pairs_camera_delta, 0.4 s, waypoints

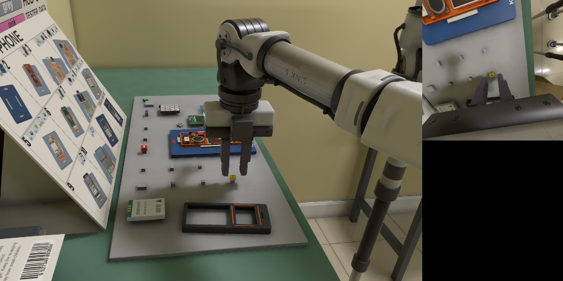R 42 49 622, -3 88 47, 99 -2 10, 22. Camera 381, 3 -88 -47

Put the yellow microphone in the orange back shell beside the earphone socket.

position x=-1 y=+11 z=+6 rotation rx=+0.5 ry=-1.7 rz=-1.0
